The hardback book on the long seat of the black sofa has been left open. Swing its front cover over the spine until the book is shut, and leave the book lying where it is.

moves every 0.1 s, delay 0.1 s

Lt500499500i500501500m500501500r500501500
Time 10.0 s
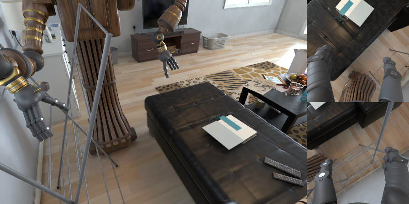C536 R416607375549587495493498400126t500425645i523574647m500574647r477574647e360585454 L533634530539590479458497409126t500576645i523426647m500426647r477426647e553517577

R501495496 L504499498499498499500t500491500i500509500m500509500r500509500
R503488491 L511497494496496499500t500488500i500512500m500512500r500512500
R505478483500501501500 L521495490493493498500t500489500i500511500m500511500r500511500
R507468479501502502500 L529493487490489497500t500491500i500511500m500511500r500511500
R509459476501502502500 L536491485487486496500t500493500i500511500m500511500r500511500
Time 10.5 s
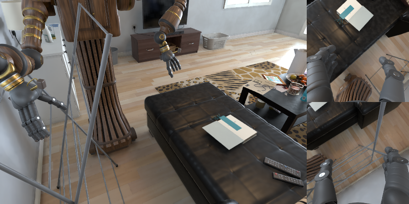C536 R417600369548587495492499400126t500425645i523574647m500574647r477574647e363581450 L539633526543587476466491406108t500564645i523439647m500439647r477439647e552519584

R510456475 L541490483485484497500t500494500i500511500m500511500r500511500e489523538
R509453478501501502500 L543490483484482497500t500494500i500511500m500511500r500511500e487525535
R508450481501501502500 L544489484482481498500t500493499i500511500m500511500r500511500e487528528
R508448485501501502500 L543491485481479499500t500492499i500511500m500511500r500511500e482539531
R507447488501501502500 L542493486480478500500t500491500i500511500m500511500r500511500e476551530
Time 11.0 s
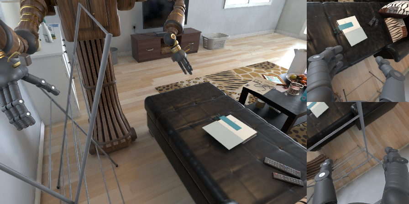C536 R422575357546589496490501400126t500425645i523574647m500574647r477574647e373558437 L563627517556577468497464407082t500555645i523455647m500455647r477455647e547529601

R506448492501500502500 L539497485478478501500t500490500i500512500m500512500r500512500e472560523
R506446495500500502500 L534500483478479503500t500490500i500512500m500512500r500512500e470563512
R504447499500500503500 L527505478478480505500t500490500i500512500m500512500r500512500e468567500
R503446502501500503500 L520509473478480507500t500490500i500506500m500506500r500506500
R502449504501500503500 L512511469479483508500t500489500i500505500m500505500r500505500
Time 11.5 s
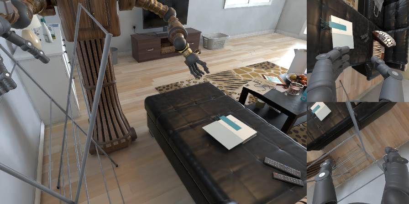C536 R425549354542591498490502401126t500425645i523574647m500574647r477574647e379531431 L580627508564569465531435430055t500543645i523471647m500471647r477471647e532561610

R501452506501499503500 L505511467482486508500t500488500
R500462507 L500510471486490507500t500495500
R500472506500500501500 L498506478490494505500t500493498i500504499m500504499r500504499
R499485504500500501500 L498503487494497503500t500495500i500500499m500500499r500500499
R499493502 L499501495t500494499i500502499m500502499r500502499
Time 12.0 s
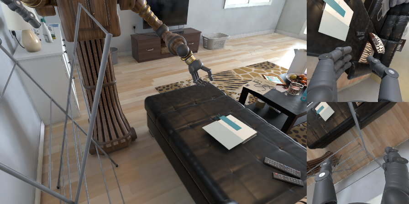C536 R426527357538592499491503400126t500425645i523574647m500574647r477574647e381509432 L583633492563566460554425462038t500531645i523476647m500476647r477476647e519586597

Lt500490498i500504499m500504499r500504499
Lt500498499i500499500m500499500r500499500
Lt500501501
Lt500503501i500497501m500497501r500497501
hold
L499499501
hold
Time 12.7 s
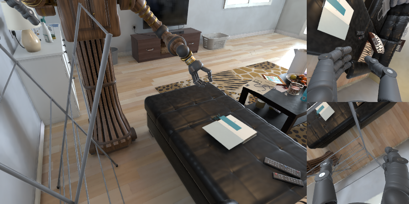C536 R425525358538593499491503400126t500425645i523574647m500574647r477574647e381507433 L583633491563566459555425464033t500526645i523476647m500476647r477476647e518587596

hold
hold
R500501500 L500500500
R500503500e500502500 L500503500e500504499
R500507500e500506500 L500507500e500508499
R500510501e500510500 L500510500e500511500
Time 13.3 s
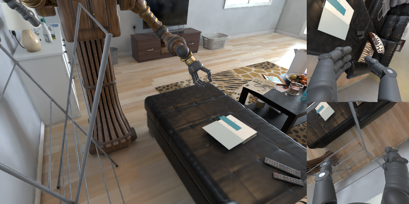C536 R425526358538593499491503400126t500425645i523574647m500574647r477574647e381508433 L583634491563566459555425464033t500526645i523476647m500476647r477476647e518587596

R500513501e500514500 L500513500e500514500
R500517500e500517500 L500517500e500518500
R500520500e500521500 L500520500e499521500
R500523500e500525499 L500523500e498522499
R500525500e500527499 L500524501e497523499
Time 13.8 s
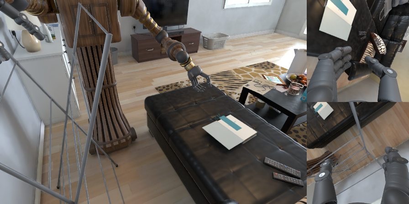C536 R426536358538593499491503400126t500425645i523574647m500574647r477574647e381517433 L583643491563566459555425464033t500526645i523476647m500476647r477476647e518596596

R499523500e500525499 L500523501e498522499
R499519501e500521500 L500520500e499521500
R500518501e500519500 L500519500e500520500
R500519501e500519500 L500519501e500520500
R500520500e500520500 L500520501e500520500
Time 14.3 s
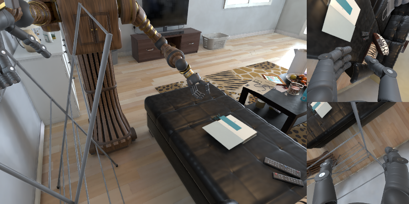C536 R426548358538593499491503400126t500425645i523574647m500574647r477574647e382530432 L583656491563566459555425464033t500526645i523476647m500476647r477476647e517608595

R500519500e500519500 L500518500e500520500
R499518500e500518500 L500517500e501519500
R499519501e500520500 L500519500e500520500
R500519501e500520500 L499520501e500521500
R500521500e500521500 L499521500e499521500
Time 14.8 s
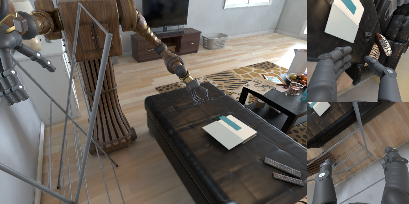C536 R425559358538593499491503400126t500425645i523574647m500574647r477574647e381541432 L583667491563566459555425464033t500526645i523476647m500476647r477476647e518618595

R500520500e500520500 L500520500e500521499
R500519500e500519500 L500519500e501520500
R500520501e500521500 L500520500e500521500
R500520501e500521500 L500520501e500521500
R500520500e500519500 L500519500e500520500
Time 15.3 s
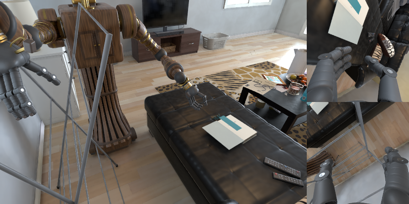C536 R426570358538593499491503400126t500425645i523574647m500574647r477574647e382552432 L583678491563566459555425464033t500526645i523476647m500476647r477476647e517630595

R499519500e500518500 L500519500e500520500
R499520500e500521500 L500521500e499521499
R500520500e500521500 L500520501e499520500
R500519501e500520500 L500518500e500519500
R500518501e500518500 L500518500e501520500
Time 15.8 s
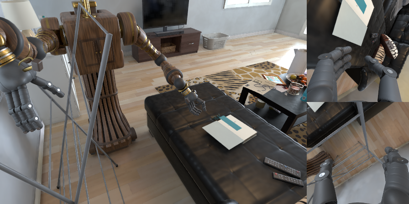C536 R426581358538593499491503400126t500425645i523574647m500574647r477574647e382563432 L583689491563566459555425464033t500526645i523476647m500476647r477476647e517641595

R500519500e500519500 L500519500e500521500
R500519500e500519500 L500519500e500520500
R500519500e500520500 L500519500e500520500
R499519501e500520500 L500520501e500520500
R500521501e500522500 L500521501e499521500
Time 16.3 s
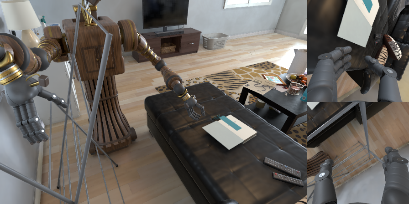C536 R426592358538593499491503400126t500425645i523574647m500574647r477574647e382574432 L583700491563566459555425464033t500526645i523476647m500476647r477476647e518652595

R500520500e500520500 L500520500e500521500
R500520500e500519500 L499519500e500521500
R499520500e500520500 L500520500e500521500
R499520500e500521500 L500520500e500521500
R500520500e500520500 L500520500e500521500
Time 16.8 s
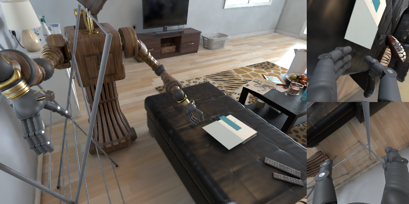C536 R425602358538593499491503400126t500425645i523574647m500574647r477574647e382585432 L583710491563566459555425464033t500526645i523476647m500476647r477476647e518663596

R500520501e500520500 L500520500e500521500
R500518501e500517501 L500518501e501520501
R500514500e500512501 L500514500e503518501
R500510500e500509501 L500511500e502514501
R500508501e500508500 L499508500e500509500
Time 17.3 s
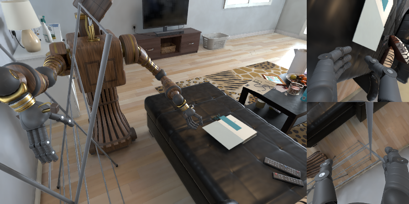C536 R425613358538593499491503400126t500425645i523574647m500574647r477574647e381595433 L583721491563566459555425464033t500526645i523476647m500476647r477476647e518674596

L499504501e499505500
hold
hold
R500501500 L500501500
hold
hold
